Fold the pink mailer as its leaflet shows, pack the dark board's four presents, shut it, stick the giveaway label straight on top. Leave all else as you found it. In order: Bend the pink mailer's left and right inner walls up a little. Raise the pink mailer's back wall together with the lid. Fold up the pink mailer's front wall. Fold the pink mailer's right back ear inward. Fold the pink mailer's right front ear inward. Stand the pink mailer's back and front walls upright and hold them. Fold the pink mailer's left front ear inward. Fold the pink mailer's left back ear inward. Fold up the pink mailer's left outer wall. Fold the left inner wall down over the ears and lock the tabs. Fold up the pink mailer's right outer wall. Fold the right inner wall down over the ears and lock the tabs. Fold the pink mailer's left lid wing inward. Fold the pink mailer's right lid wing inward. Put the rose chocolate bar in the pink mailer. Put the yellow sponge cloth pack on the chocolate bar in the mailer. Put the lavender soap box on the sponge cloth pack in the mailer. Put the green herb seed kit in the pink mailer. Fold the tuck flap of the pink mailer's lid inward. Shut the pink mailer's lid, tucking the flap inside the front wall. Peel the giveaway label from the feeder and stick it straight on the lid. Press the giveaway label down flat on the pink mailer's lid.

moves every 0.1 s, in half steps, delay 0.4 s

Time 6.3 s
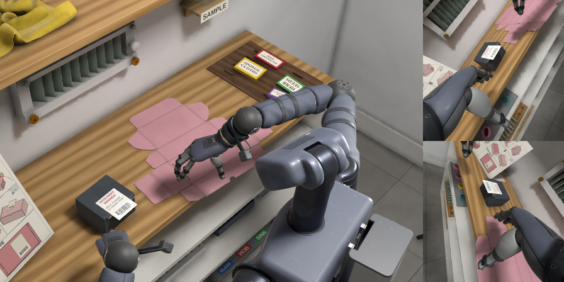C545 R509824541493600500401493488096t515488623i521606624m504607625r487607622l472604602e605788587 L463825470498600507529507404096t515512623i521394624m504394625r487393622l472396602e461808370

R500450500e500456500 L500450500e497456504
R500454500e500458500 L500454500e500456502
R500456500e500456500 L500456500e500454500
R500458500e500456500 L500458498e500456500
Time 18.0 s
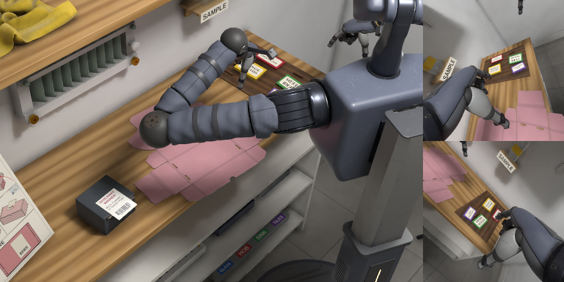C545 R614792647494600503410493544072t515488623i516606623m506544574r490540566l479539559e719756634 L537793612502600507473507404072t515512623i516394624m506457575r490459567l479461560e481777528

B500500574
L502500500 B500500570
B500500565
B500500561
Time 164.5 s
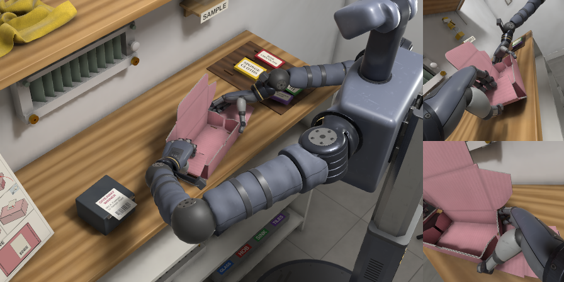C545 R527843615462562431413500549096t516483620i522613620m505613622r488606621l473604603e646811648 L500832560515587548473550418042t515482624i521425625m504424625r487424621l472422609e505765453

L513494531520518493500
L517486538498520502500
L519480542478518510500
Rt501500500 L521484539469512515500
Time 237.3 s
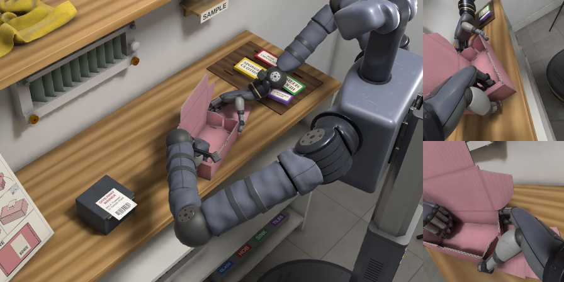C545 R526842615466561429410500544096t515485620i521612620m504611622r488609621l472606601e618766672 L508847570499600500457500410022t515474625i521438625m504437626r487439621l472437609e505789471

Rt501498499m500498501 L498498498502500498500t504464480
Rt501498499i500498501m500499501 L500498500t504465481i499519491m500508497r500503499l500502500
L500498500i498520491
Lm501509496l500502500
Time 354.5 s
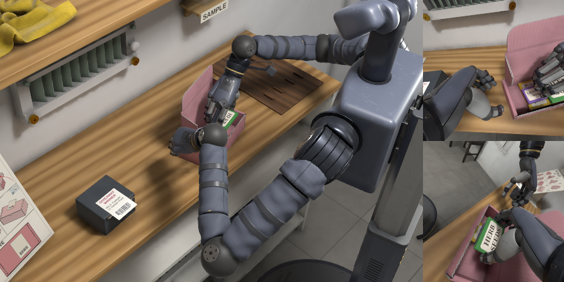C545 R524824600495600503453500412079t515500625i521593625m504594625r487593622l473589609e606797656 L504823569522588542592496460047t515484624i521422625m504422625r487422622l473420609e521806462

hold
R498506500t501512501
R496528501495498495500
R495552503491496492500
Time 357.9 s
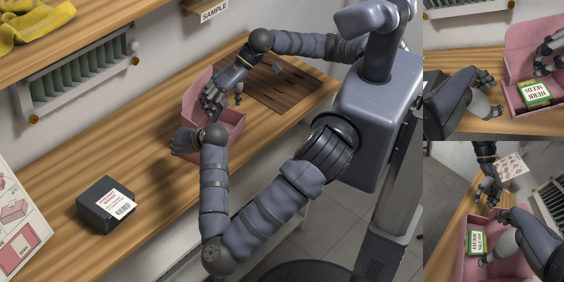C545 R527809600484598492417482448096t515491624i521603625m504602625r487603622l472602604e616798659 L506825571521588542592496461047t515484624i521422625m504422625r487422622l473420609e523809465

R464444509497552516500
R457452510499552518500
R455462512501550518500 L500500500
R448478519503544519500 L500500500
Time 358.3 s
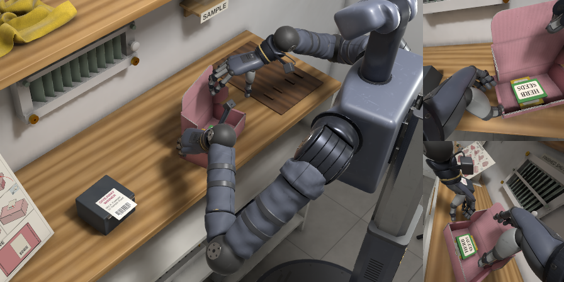C545 R529798602470595496407470479096t515491624i521603625m504602625r487603622l472602604e615799658 L509829575521588542593496463047t515484624i521422625m504422625r487422622l473420609e524812468

R434500526503538517500
R440510525504526513500
R469508515503512507500
hold
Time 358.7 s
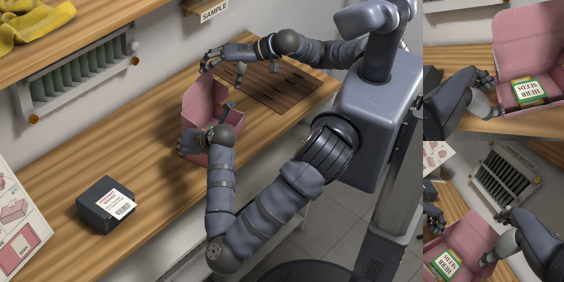C545 R520787605459591508411458515096t515491624i521603625m504602625r487603622l472602604e600801651 L509829575521588542593496463047t515484624i521422625m504422625r487422622l473420609e524812468

R502500500500500500500
hold
R500502500t500509500i500493500m500492500r500492500l500497501 L502502502
R500506500t500512500i500490500m500488500r500488500l500495503 L503506507500500502500
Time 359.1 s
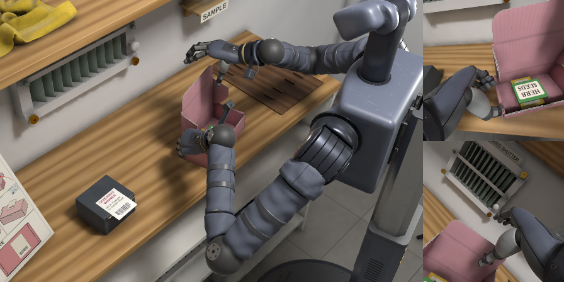C545 R509787610453587518419450531096t515491624i521603625m504602625r487603622l472602604e594803646 L509829575521588543593496463047t515484624i521422625m504422625r487422622l473420609e524812468

R502510500t500511500i500489500m500488500r500488500 L504514509
R504512501t499510500i500490500m500488500r500488500l500499501 L503520505
R502512500t499512500i500489500m500488500r500488500l500497501 L502526502
R500512500t500512500i500490500m500488500r500488500l501492503 L500528500
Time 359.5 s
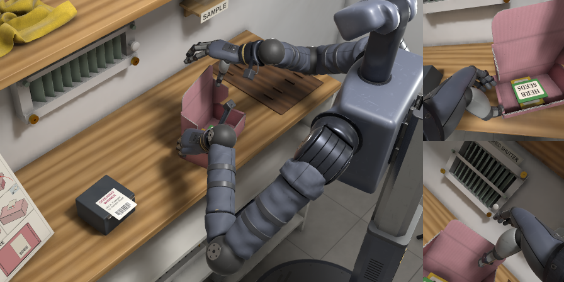C545 R509788610453587518419450531086t515496625i521598626m504598625r487598622l472600605e595803646 L509830575520588543593496463047t515484624i521422625m504422625r487422622l473420609e525812468

R500512500t500510500i500490500m500488500r500488500 L502532498
R497514504t500509500i500489500m500488500r500488500l500488502 L502530502t498499501
R497514506t500509500i500488500m500490500r500490500l500486501 Lt495499501
R497514506t500509500i500494500m500495500r500495500l500488500 Lt494499501
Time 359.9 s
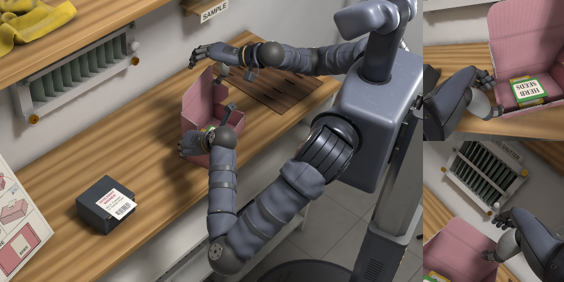C545 R510790610453586518419450531057t515511625i521584626m504582625r487582622l472595607e597804646 L509832576520588543593497463048t516485624i521422625m504422625r487422622l473420609e526813468

R495514503t500503500i500494500m500497500r500497500l500490500 L503528505498500502500t493499501
R495514503t500504500l500491500 Lt492498501
R497512506t501508498i500493499m500497499
R497512506t500502500i500499500m500499500l500498500 Lt491499500
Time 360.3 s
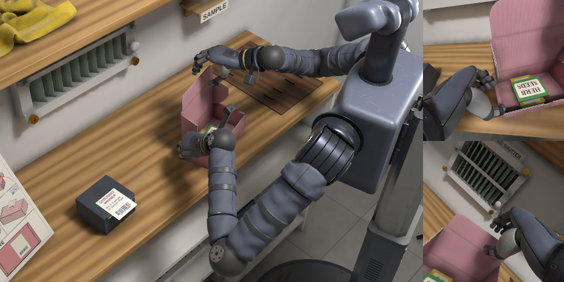C545 R510792609453586518419450531035t515521625i521572626m504569625r487570622l473582610e598805646 L509833575521588543593497462047t519485624i521423625m504422625r487422622l473420609e526813468

R497514506l500499500e504496503 Lt490499500
R495514503 Lt489498499
R495510503t500499500m500501500 L503528505t489498499
Lt488498499
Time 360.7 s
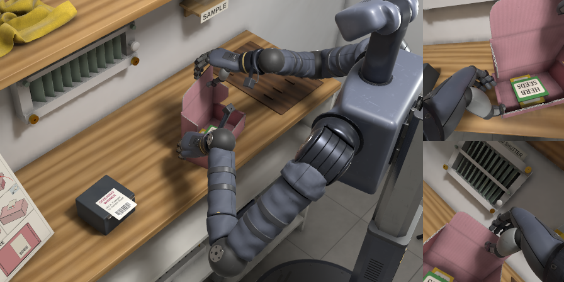C545 R510794609453586518419450531024t515527624i521566626m504566625r487567622l473570610e599806646 L509833575521588543592496462046t519484625i521423625m504422625r487422622l473420609e526813468

Li500500501
Lt488498499
Lt487497499
Lt487497499i500499500
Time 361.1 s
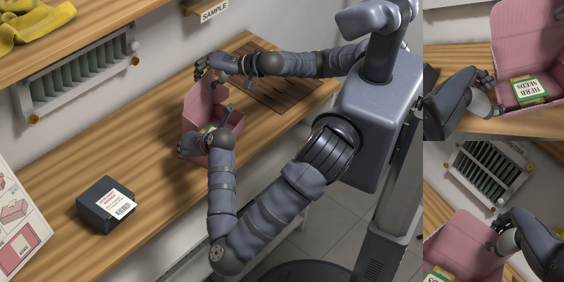C545 R510797610453586518419450531024t515527625i521566626m504566625r487567622l473569610e600806646 L509833576521588543593496462047t518484625i521423625m504422625r487422622l473420609e526813468

Lt487497499
R493504505 Lt486497499
Lt486497499i501499500
R495504505
Lt486497499
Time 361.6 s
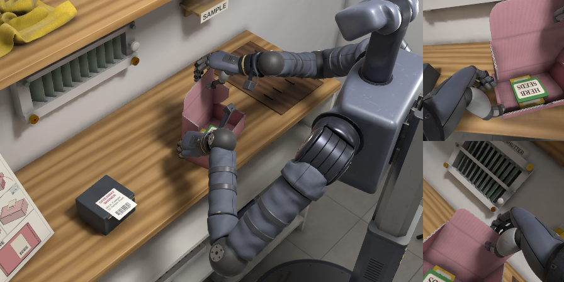C545 R510797610453586518419450531024t515527624i521566626m504567625r487567622l473569610e600806646 L509832576520588544593497463047t517485624i520423626m504422625r487422622l473420609e526813468

Lt486497499
Lt486497499
Lt486497499i500501500
R496502501500500498500
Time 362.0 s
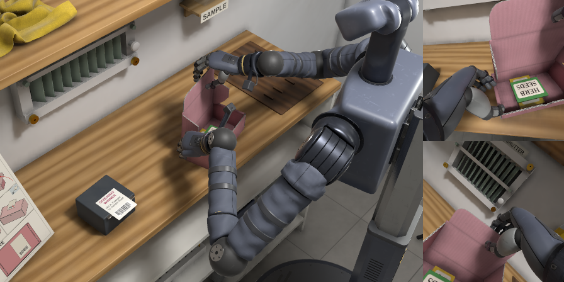C545 R510797610453586518419450531024t515527624i521566626m504567625r487567622l473569610e601806646 L509832576521588543593497463047t517484624i521422625m504422625r487422622l473420609e526813468

Rt500503500i500496500m500497500r500497500l500497500
Rt500505500i500494500m500495500r500495500l500494500 Lt486498499
Rt500505500i500493500m500495500r500495500
Rt500504500i500493500m500495500r500495500l500494500
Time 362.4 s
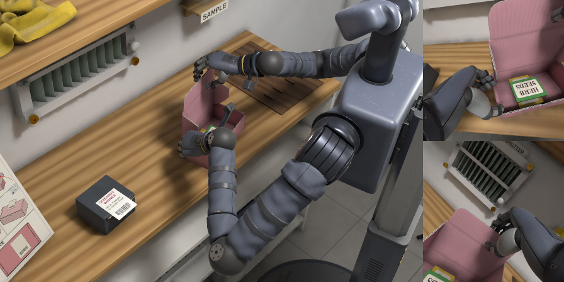C545 R510797610453586518419450531024t515527624i521566626m504567625r487567622l473569610e600806646 L510832576522588543592496462046t516483624i521422625m504422625r487422622l473420609e526813468

Rt500504500i500493499m500495500r500495500l500494500
Rt500504500i500492499m500495500r500495500l500494500 Lt486498498
Rt500504500i500496500m500495500r500495500l500494500
Rt500505500i501500500m500495500r500495500l500494500
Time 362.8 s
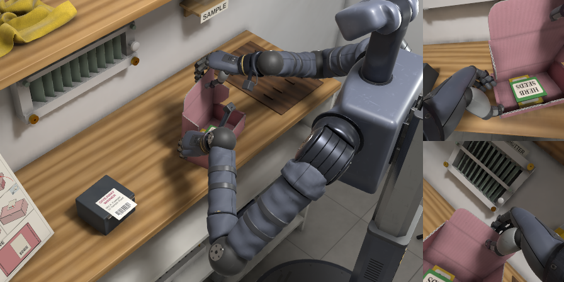C545 R510797610454587518419450531015t515531624i521561626m504562625r487562622l472564610e600806646 L510832576522588543592496462046t515483625i521423625m504422625r487422622l473420609e526813468

Rt499500500m500495500r500494500 Lt485498499
Rt500505498i500494498m500499499r500493500l500495499
Rt502522491i498484494m500496497l501497499
Rt505537480i498478490m501492495l501497499
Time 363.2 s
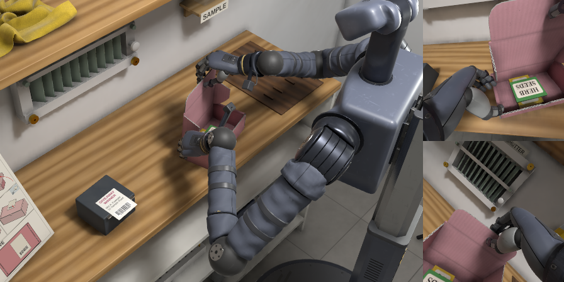C545 R510797610454587518419450531005t515535625i521554626m504556625r487556622l472557610e600806646 L510832576522588543592496462046t515483624i521423625m504422625r487422622l473420609e526813468

Rt506542475i498476488m501491495r502493497l502497499 Lt485499498
Rr502494497
Ri499476487m500491495r502492496
Rl501497499
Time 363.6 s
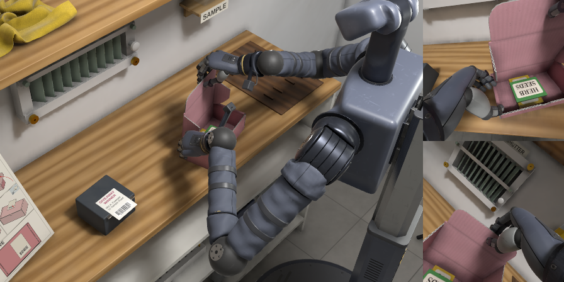C545 R510797610454587518419450531000t515537624i521552625m504552624r487550622l472553609e600806646 L510832576522588543592496462046t515483624i521423625m504422625r487422622l473420609e526813468

hold
R493504503504502513500
R493506505509502528500
R495508503512500535500 Lt486499499i500499500
R495510503514500535500
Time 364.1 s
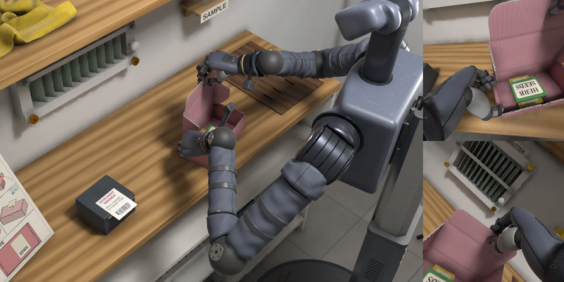C545 R510797610454587518419451531000t516539623i521552625m504551624r488549622l472552609e600806646 L510832576522588543592496462046t515484624i521423625m504422625r487422622l473420609e526813468

R498512502513502537500
R502514500513502539500e550526491
R507516497513502539500e551524489 Lt486500500
R509518498513502537500e548524484
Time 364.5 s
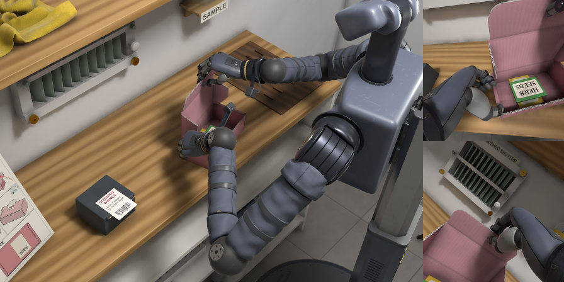C545 R509797610441578523427437527000t515539624i521552625m504551624r488549622l472552610e606809646 L510832576521588543593496462046t515483624i521423625m504422625r487422622l473420609e526813468

R509522498511502537500e544526482
R507526497511500539500e538524483 Lt487500499
R502534500510500534500
R495544503509500530500
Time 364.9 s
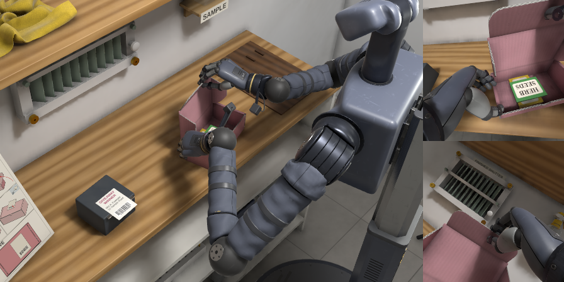C545 R510798610424557530446418520000t515539624i521552625m504551624r488549622l472553610e616814645 L510832576521588543593496462046t515483624i521422625m504422625r487422622l473420609e526813468

R489550506504500521500 Lt487501499
R484552507502500513500
R482550509499500506500 Lt488502499
R482546509
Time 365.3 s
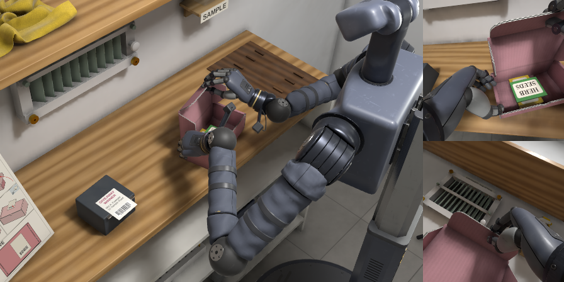C545 R513801609412533534469406510000t515539623i521552625m504551624r488550622l472553610e624818642 L510832576521588543593496462046t515483625i521422625m504422625r487422622l473420609e526813468

R495522503495500493500i498478489m500493497r501491495
R509492496491500484500
R518472493486500475500 Lt488502499
R516466493484500468500e506492509
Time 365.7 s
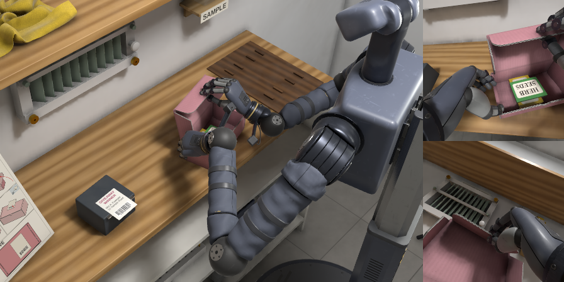C545 R511809610409520536481402506000t515539624i521550625m504551623r488550622l473549608e624820639 L510832576521588543593496462046t515483625i521422625m504422625r487422622l473420609e526813468

R509476496488500475500e498492510
Re499496506 Lt489502499
R497504504499500496500
R495504503 Li500501500
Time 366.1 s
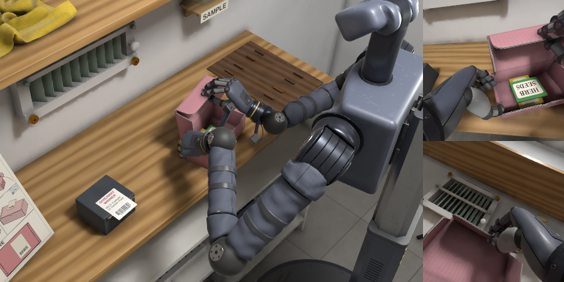C545 R514806608412532535470405511000t515538624i521550625m503550623r486549621l473549608e626820640 L510832576521588543592496462047t516484624i521422625m504422625r487422622l473420609e526813468

hold
R495504503498500500500t505535481i498481491m501494497r502494497
Rt502516494i499492497m501498499r501497499 Lt489501500
Rt500499500i500501500m500501500r500501500
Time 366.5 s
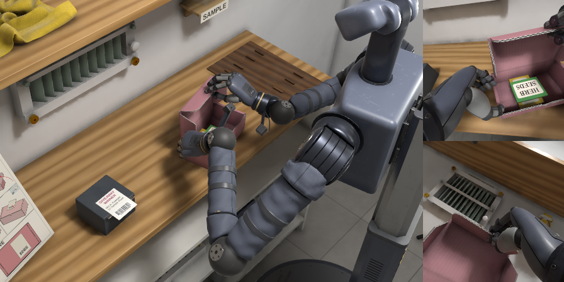C545 R515804607415540533462409514000t515539624i521550625m503550623r486549621l473549608e626819641 L510833576521588543593496462047t516484624i521422625m504422625r487422622l473420609e526813468

Rt500498500i501502500m500502500r500502500l500502500 Lt489500500i499500500
Rt500498500i500503500m499503500r500503500l500504500
Rt500497500i500504500m499504500r500504500l499505500 Li499500500
Rt500491500i500513500m500511501r500512499l499511500
Rt500483500i500520499m500516501r500521500l500520501
